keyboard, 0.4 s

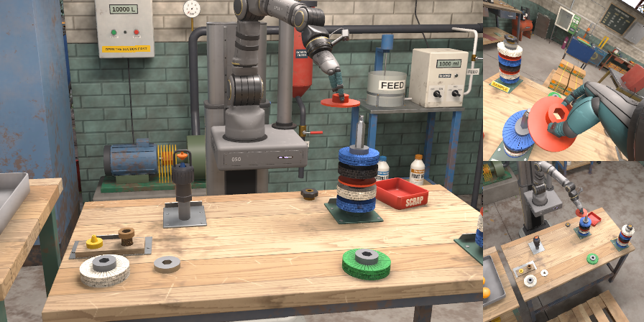R 242 239 1292, 32 95 -2, -4 0 -100, 22, tips 13 14 105, 13 61 105, 5 38 53. Base. Camera 559, 0 30 95, 100 0 0

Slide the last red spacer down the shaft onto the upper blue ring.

> d36 f12 s2 q3 x15
